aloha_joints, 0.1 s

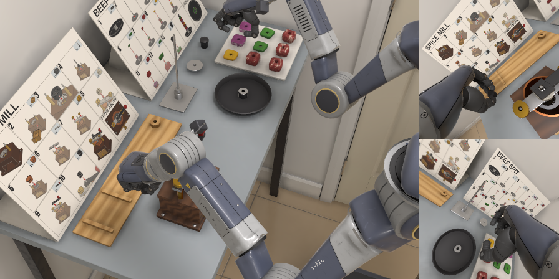R joints -3 41 26 96 -3 -100 -24, 552 -298 212, 0 0 -100, 100 0 0, 22, tips 16 21 106, 17 73 108, 6 44 74, -10 40 66, -21 39 59. L joints 33 43 -52 88 26 -77 15, 586 169 142, 1 0 -100, -99 17 -1, 12, tips 14 -34 124, 24 -60 126, 7 -61 125, -10 -42 56, -22 -42 51. Torso joints 681. Base. Camera 193 744 1127, 25 -59 -77, -93 -38 -1
[0.580, 0.756, -0.907, 1.540, 0.455, -1.351, 0.265, 0.12, 0.014, -0.034, 0.124, 0.024, -0.060, 0.126, 0.007, -0.061, 0.125, -0.010, -0.042, 0.056, -0.022, -0.042, 0.051, -0.046, 0.722, 0.447, 1.681, -0.057, -1.737, -0.421, 0.23, 0.016, 0.021, 0.106, 0.017, 0.073, 0.108, 0.006, 0.044, 0.074, -0.010, 0.040, 0.066, -0.021, 0.039, 0.059, 0.681, 0.000, 0.000, 0.000]

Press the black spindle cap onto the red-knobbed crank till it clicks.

[0.520, 0.786, -0.901, 1.651, 0.433, -1.489, 0.367, 0.00, 0.017, -0.050, 0.118, 0.022, -0.051, 0.123, 0.006, -0.054, 0.122, -0.010, -0.042, 0.057, -0.022, -0.042, 0.051, -0.046, 0.723, 0.447, 1.681, -0.056, -1.737, -0.421, 0.24, 0.016, 0.021, 0.106, 0.018, 0.073, 0.108, 0.006, 0.043, 0.073, -0.010, 0.040, 0.065, -0.021, 0.039, 0.059, 0.681, 0.000, 0.000, 0.000]
